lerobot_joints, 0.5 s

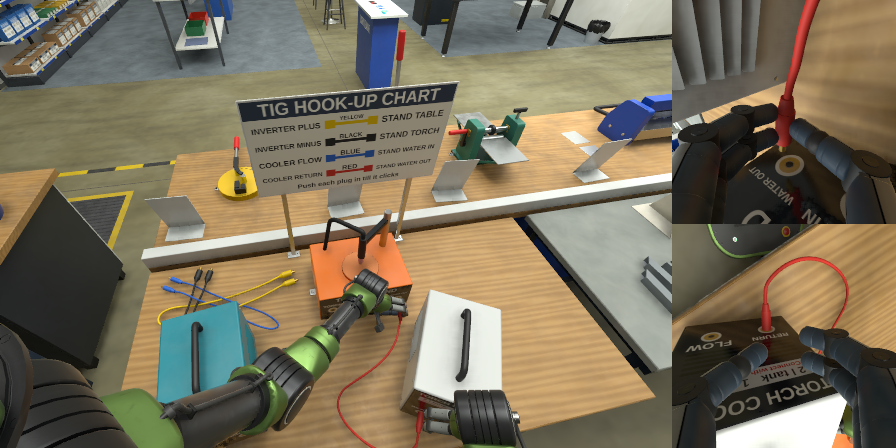R joints -11 -33 139 -22 -105 -79, 269 -186 205, 13 32 -94, 5 94 33, 26, tips 0 -22 145, 12 21 146, -12 21 146. L joints -26 23 55 -1 -68 -54, 587 -106 72, 23 -68 -70, -1 72 -70, 8, tips 0 13 144, 12 -13 146, -12 -11 146. Torso joints 834. Base. Camera 111 12 978, 66 11 -74, 17 -99 0
{"right_j1.pos": -11.0, "right_j2.pos": -33.3, "right_j3.pos": 139.1, "right_j4.pos": -22.4, "right_j5.pos": -104.8, "right_j6.pos": -79.0, "right_grip.pos": 21, "right_thumb_x.pos": 0.0, "right_thumb_y.pos": -22.4, "right_thumb_z.pos": 145.4, "right_index_x.pos": 11.5, "right_index_y.pos": 20.9, "right_index_z.pos": 146.1, "right_middle_x.pos": -11.5, "right_middle_y.pos": 21.2, "right_middle_z.pos": 146.2, "left_j1.pos": -26.3, "left_j2.pos": 22.9, "left_j3.pos": 55.2, "left_j4.pos": -1.3, "left_j5.pos": -67.8, "left_j6.pos": -54.0, "left_grip.pos": 6, "left_thumb_x.pos": 0.0, "left_thumb_y.pos": 12.9, "left_thumb_z.pos": 144.2, "left_index_x.pos": 11.5, "left_index_y.pos": -12.8, "left_index_z.pos": 145.7, "left_middle_x.pos": -11.5, "left_middle_y.pos": -11.0, "left_middle_z.pos": 146.3, "t1.pos": 833.7, "forward.pos": 0.0, "left.pos": 0.0, "turn_left.pos": 0.0}

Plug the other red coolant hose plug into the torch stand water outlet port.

{"right_j1.pos": -11.0, "right_j2.pos": -33.2, "right_j3.pos": 139.0, "right_j4.pos": -22.4, "right_j5.pos": -104.8, "right_j6.pos": -79.0, "right_grip.pos": 21, "right_thumb_x.pos": 0.0, "right_thumb_y.pos": -22.3, "right_thumb_z.pos": 145.5, "right_index_x.pos": 11.5, "right_index_y.pos": 21.1, "right_index_z.pos": 146.1, "right_middle_x.pos": -11.5, "right_middle_y.pos": 21.3, "right_middle_z.pos": 146.1, "left_j1.pos": -29.1, "left_j2.pos": 23.0, "left_j3.pos": 54.2, "left_j4.pos": -4.8, "left_j5.pos": -67.8, "left_j6.pos": -32.9, "left_grip.pos": 0, "left_thumb_x.pos": 0.0, "left_thumb_y.pos": -9.1, "left_thumb_z.pos": 133.2, "left_index_x.pos": 11.5, "left_index_y.pos": 4.8, "left_index_z.pos": 138.1, "left_middle_x.pos": -11.5, "left_middle_y.pos": 7.6, "left_middle_z.pos": 137.8, "t1.pos": 833.7, "forward.pos": 0.1, "left.pos": 0.0, "turn_left.pos": 0.0}
